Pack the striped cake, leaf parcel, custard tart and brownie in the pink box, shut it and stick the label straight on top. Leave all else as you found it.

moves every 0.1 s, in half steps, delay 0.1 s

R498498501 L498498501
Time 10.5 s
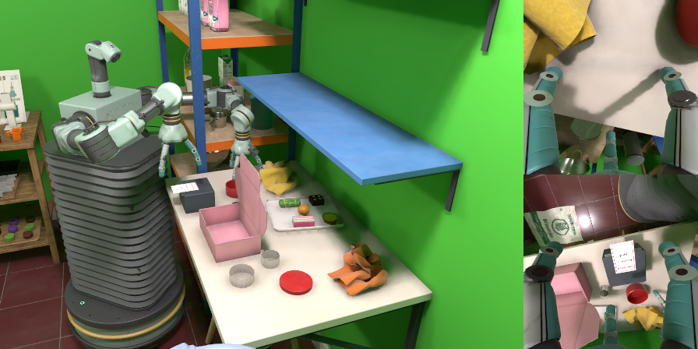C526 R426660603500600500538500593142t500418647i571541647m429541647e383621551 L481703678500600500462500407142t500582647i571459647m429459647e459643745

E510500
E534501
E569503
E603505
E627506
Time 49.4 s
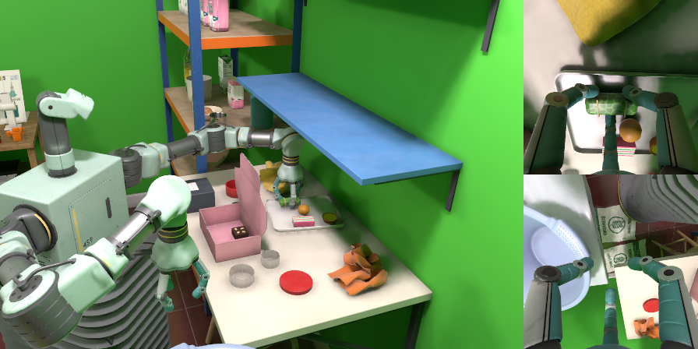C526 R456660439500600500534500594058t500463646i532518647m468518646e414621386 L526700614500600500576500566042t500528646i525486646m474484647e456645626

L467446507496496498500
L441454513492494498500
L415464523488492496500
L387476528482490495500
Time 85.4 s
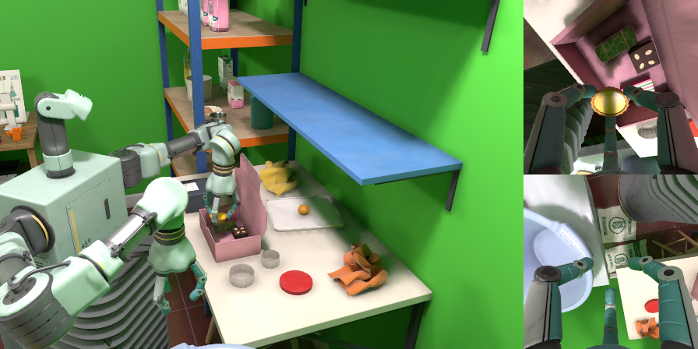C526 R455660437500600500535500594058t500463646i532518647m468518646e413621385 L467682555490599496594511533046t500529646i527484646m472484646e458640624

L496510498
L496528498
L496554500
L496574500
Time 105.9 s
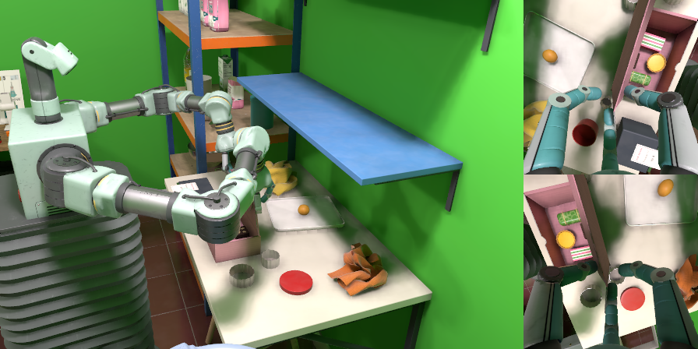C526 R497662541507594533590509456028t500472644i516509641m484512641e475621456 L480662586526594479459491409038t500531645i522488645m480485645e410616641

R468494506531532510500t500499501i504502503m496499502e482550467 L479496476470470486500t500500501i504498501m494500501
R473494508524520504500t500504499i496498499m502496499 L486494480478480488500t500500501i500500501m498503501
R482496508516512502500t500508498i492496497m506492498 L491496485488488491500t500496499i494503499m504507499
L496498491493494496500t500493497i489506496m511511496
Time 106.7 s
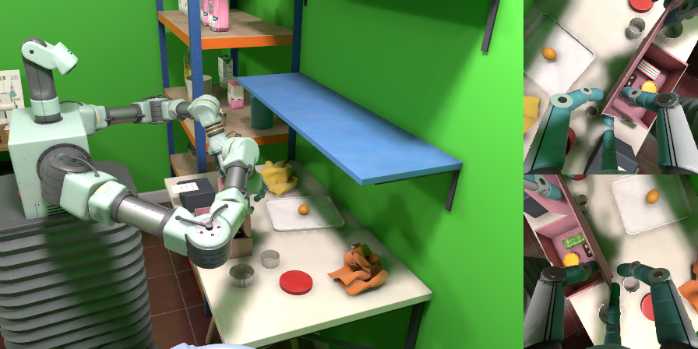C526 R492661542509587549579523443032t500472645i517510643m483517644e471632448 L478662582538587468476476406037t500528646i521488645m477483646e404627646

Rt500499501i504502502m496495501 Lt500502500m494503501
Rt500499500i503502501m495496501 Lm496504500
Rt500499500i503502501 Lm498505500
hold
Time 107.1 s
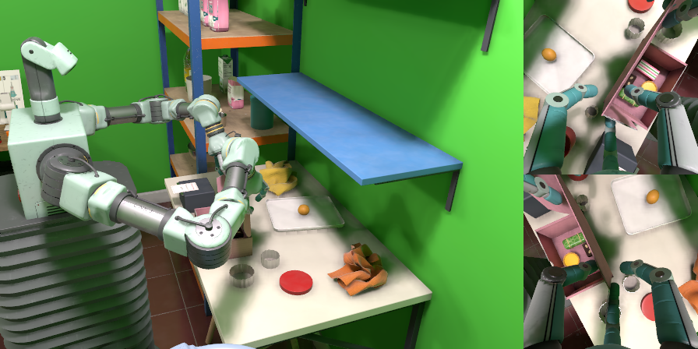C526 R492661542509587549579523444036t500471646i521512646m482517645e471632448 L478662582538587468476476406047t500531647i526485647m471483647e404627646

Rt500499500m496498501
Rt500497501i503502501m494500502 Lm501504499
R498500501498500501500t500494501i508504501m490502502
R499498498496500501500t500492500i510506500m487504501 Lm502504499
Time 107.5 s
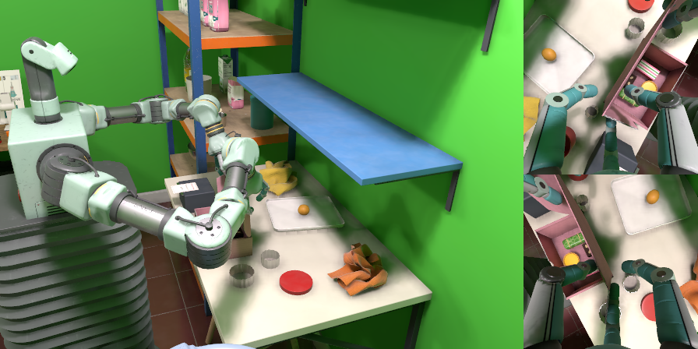C526 R492661542509587549579523444041t500468646i524514646m480518646e471632448 L478662582538587468475476406047t500531646i526485647m470484647e404627646

R500498494491498502500t500494500m488503501 Lm503504499
R500496490489498501500t500496500m489501500 Lm503504499
R501496488489498501500i502501500m491499500 Lm503504499
R501496488489498501500t500499500m493498500 Lm503504499
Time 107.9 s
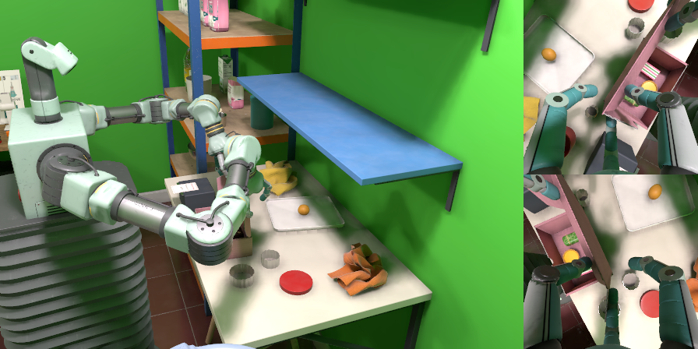C526 R492661541508589545580522443061t500461646i533519646m468522646e472630449 L477662582538587468475476406046t500531647i526485647m472485647e404627646

R501498488491500502500m495497500
R499498489491504502500t500502500i497498500m502496500
R496498491491508502500t500507499i493496498m508494498 Lm502502500
R489498493494516500500 Lm501501500
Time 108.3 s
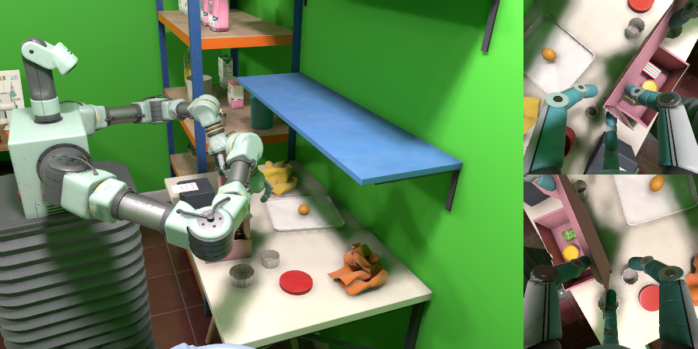C526 R493661539507591540579520442062t500459646i531518646m466520646e472628449 L478662582538587468475476406045t500531647i526485647m474486646e404627646

R486498497496524501500t500507499i495497499m506495499 L494496500500496500500
R481498501500532500500t500506499i496498500m505496499 L490496500500490502500
R478498505500534500500t500506499i497498500m504495499 L485494500500482502500m499500500
R477496511505532497500t500506499i497498500m504494499 L484494500499478504500
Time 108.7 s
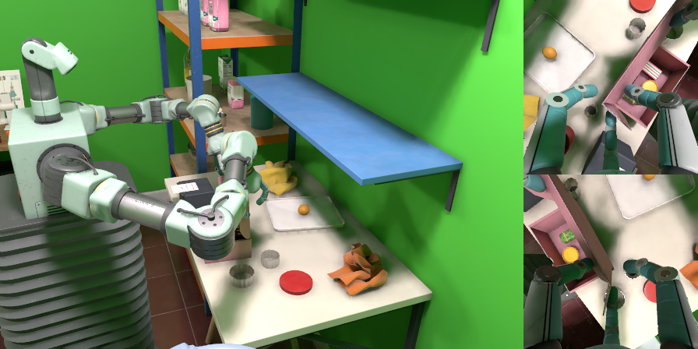C526 R491662538511592537570519431049t500465646i525514645m473519645e473627450 L477662582539587469479476405044t500531647i526485647m475486646e404627646

R478494513511528497500t500505499m504494499 L483492502498480501500
R481490512517520496500 L485492502494488500500m499501500
R485488509523510498500t500504500 L491492504490500498500m499501500
R489484503529494499500t500501500i502501500m500496500 L491490502483512494500m499501500
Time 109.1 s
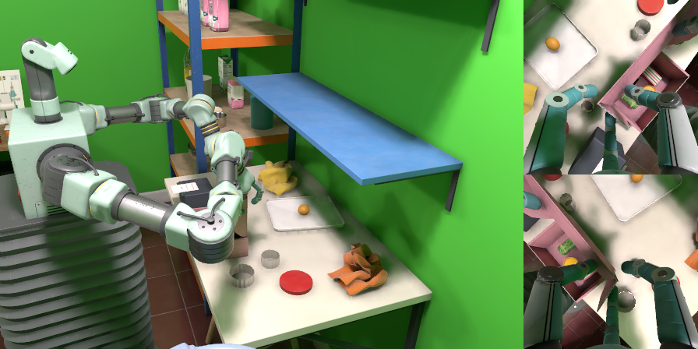C526 R488661540519589541560523423042t500469645i523513645m476518645e472629450 L475661583541587472488474404046t500531647i526485647m474484647e403627647

R492486498532482504500t500503500i498499500m502495500 L493486504476520490500
R494486492532474504500t500505499i496498499m504494499 L491484504470524488500m500503499
R496484493532470506500t500504500m504494499 L493482504470524488500
R495486495526474504500i497499500 L493484502476520490500
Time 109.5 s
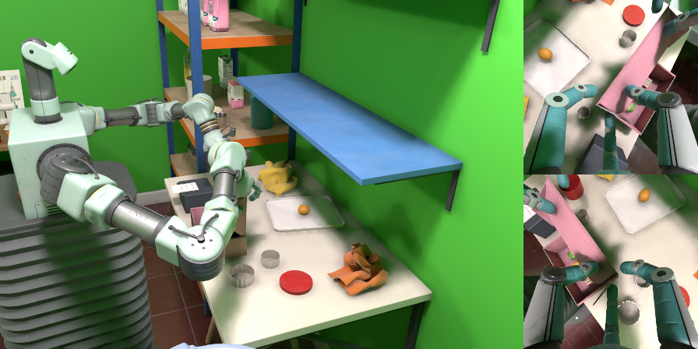C526 R487659540513581558566536435037t500473645i521512644m477517646e468635442 L474659583541580456476462410048t500531647i526485647m471482647e398632650

R497488495520480503500t500495502i507504503m496499501 L495488503484514492500m503505499
R497492497512488501500m495499501 Lm504505499
Rm495499501 Lm504506499
Rt500499500 Lm504505499
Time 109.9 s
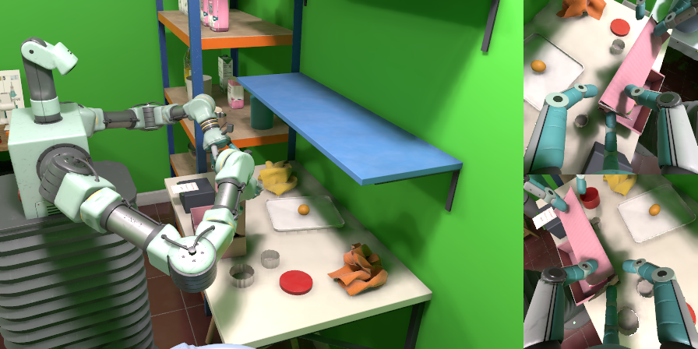C526 R486657539504574567572544447046t500469647i525515647m472517647e464638437 L473657583540574445468456416047t500531647i526485647m471484647e394636652

R498498501i501500500
Rm502496499 Lm504504499
hold
Rm503496499 Lm503502499
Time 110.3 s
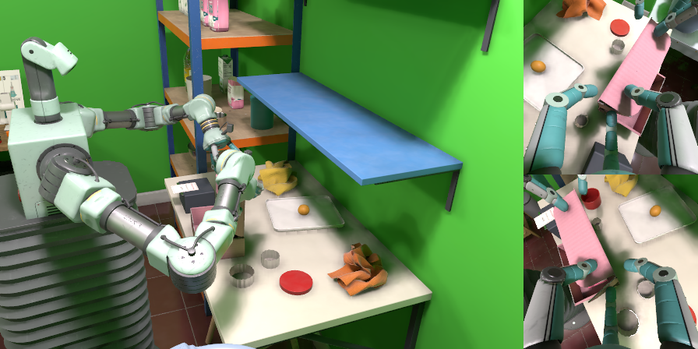C526 R486657539504574568573544448048t500469647i527515647m470518647e464638436 L473657583540574445468455416045t500531647i526485647m473486647e394636652

Rm504495499
Lm502501499
hold
R495498503m504495498
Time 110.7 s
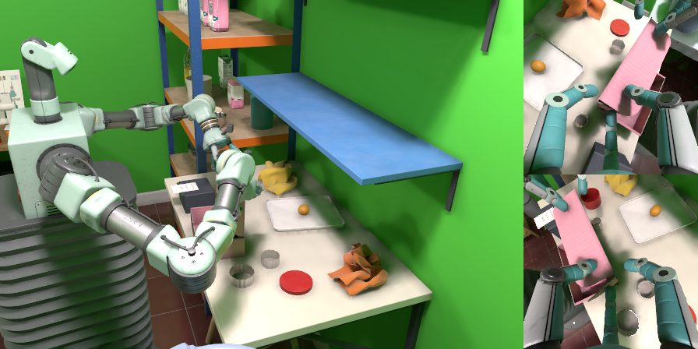C526 R486657539504574568573544447048t500469647i527515647m471517647e464638437 L473657583540574445468455416045t500531647i526485647m474486646e394636652

Rm505495498 L500496500m502501500
R494498507
R494496509 L502498499m501500500
R493496511t500501500 L502498499
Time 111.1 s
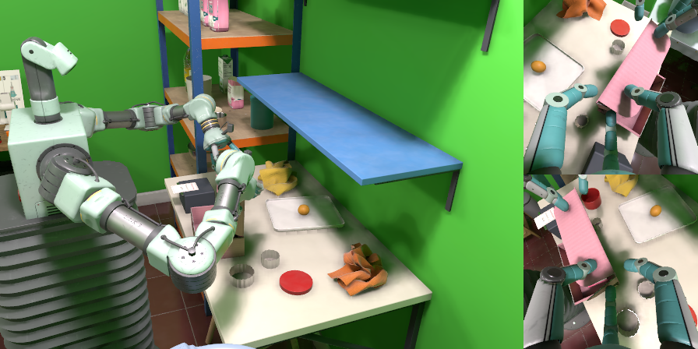C526 R486657540504574568572544447046t500469647i527515647m473516646e464638437 L474657583540574445468455416045t500531647i526485647m474485647e394636652

R496496509 L504498499
R496498507
R497498505 L502498500
Lm500501500
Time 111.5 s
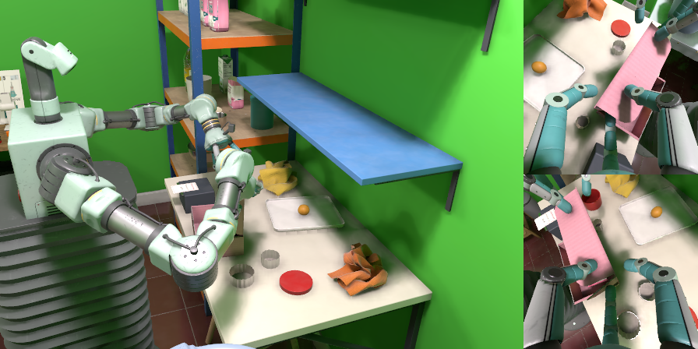C526 R486657541504574568573544447046t500469647i527515647m473515646e465638438 L475657583540574445468455416045t500531647i526485647m474485646e395636652

R495498503 L498498500
hold
hold
Lm500501500
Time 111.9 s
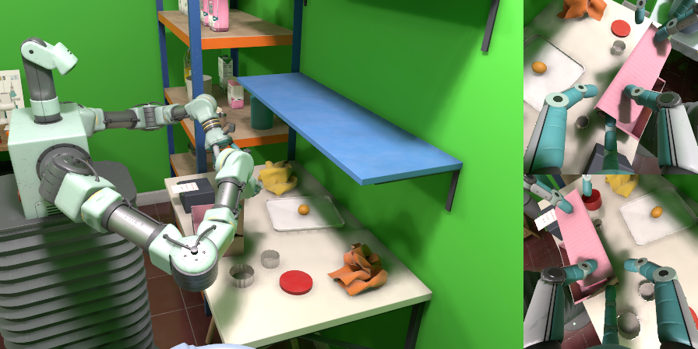C526 R486657541504574568573544447045t500469647i527515647m473515646e465638438 L475657583540574445468455416045t500531647i526485647m474485646e395636651

R496498501502502500500
R496498501504502501500 Lm499501500
R496500501510504502500
R496502501516504504500t500500499 Lm499500500
R496504501520506503500
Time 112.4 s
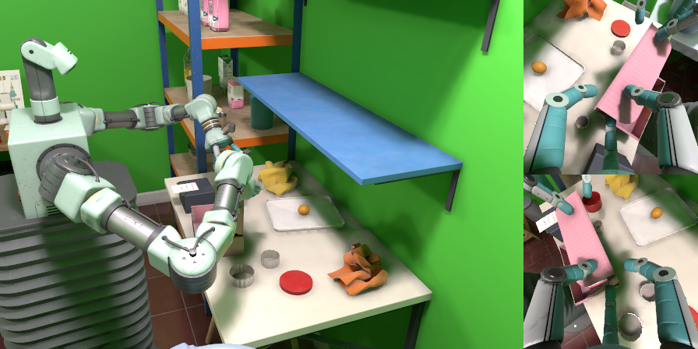C526 R485657541504572570571547448045t500469647i527515647m474515646e464639438 L475657583540574445468455416046t500531647i526485647m473485646e395636652

R496506501522506503500m502497500
R496504501522506503500t500500501m501498500
R498504501518504502500t500500501m500499501
R498502501512504501500m499500501 Lm501501500
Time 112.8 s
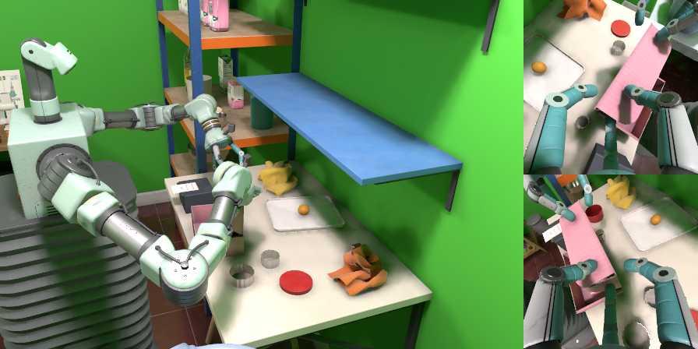C526 R485658541505563578569554452043t500469646i527515647m476513646e460644434 L475657583540574445468455416046t500531647i526485647m472484646e395636652

R497500503506502501500m498501501
Rm498501501
Rm498501501
Rm498501501
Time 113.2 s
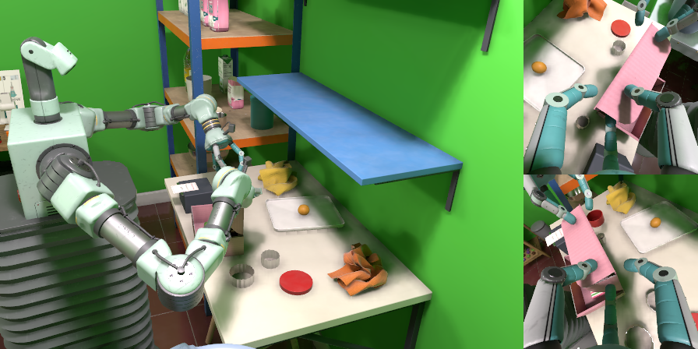C526 R485658541505560580568557453045t500469647i527515647m475514647e458646432 L475657583540574445468455416046t500531647i526485647m473484646e395636651

Rm498501501
R494498500501500496500 L496498499500500498500
R490500500502500492500m498501500 L490500498502500492500
R480502497504500484500 L480502497502500484500m501501500
R470504497506500477500 L467504494504500474500
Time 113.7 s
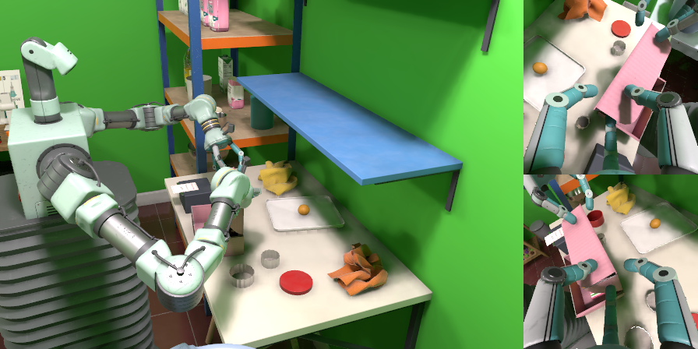C526 R484658541507559580569555453046t500469647i527515647m473516647e458646432 L474657583541573446467457416046t500531647i526485647m473484646e395636652

R460504494506500467500 L456506493506500467500
R454508493507500463500 L451510490507500463500
R452510492508500459500 L451512490508500461500
R453514490510500459500m500499500 L453516490508500461500
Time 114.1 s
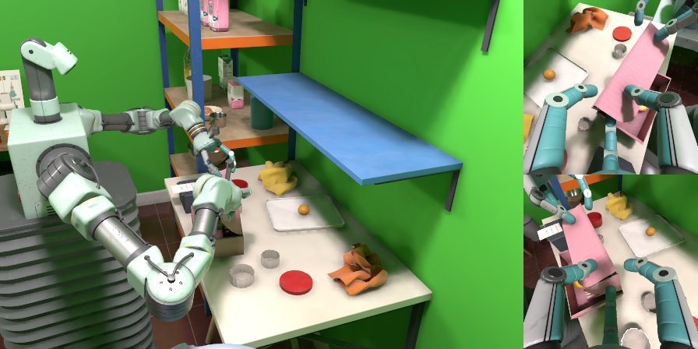C526 R479660540517554582578543455047t500469647i527515647m472516647e454647427 L468659581555566448460467415046t500531647i526485647m473485646e387641655

R457514491509500463500 L457516491507500463500
R463512493508500469500t500500499 L463514491508500469500
R474508498505500479500 L473510493506500477500
R484504498503500486500m501498500
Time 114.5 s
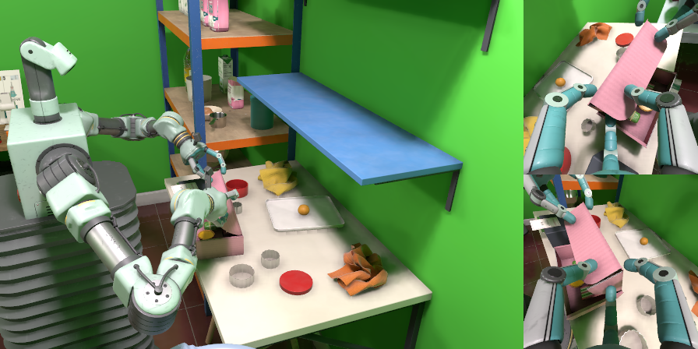C526 R472662539528545585586528457047t500469646i527515647m472517647e447651421 L461661580567555451454480413046t500531647i527484647m473485647e377649658

Rm501498499 L492502498i500501499
Rt500500501
R498498501
Rm501498500
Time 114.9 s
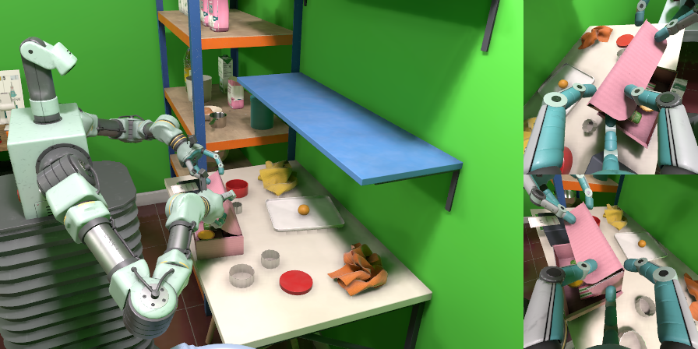C526 R471662538530543585587525457047t500469646i527515647m472516646e445652420 L460662580569553452453482413047t500531647i528484647m473485647e374651658

hold
Li498502499
Rm502498500
Li498502500
L500498500
